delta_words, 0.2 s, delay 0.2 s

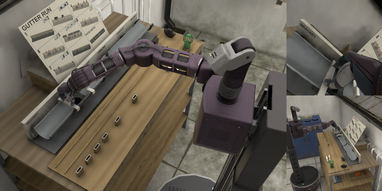R -311 1004 838, 0 100 0, -86 0 51, 24, tips 12 12 104, 12 59 105, 6 38 52, -9 36 47, -18 36 43. Base. Camera 1116, 1 75 66, 100 -2 0

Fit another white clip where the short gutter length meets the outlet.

R up 3 tipaway 0 close 15t501515498i502487497m500500501r500499500l500500500 B500500500
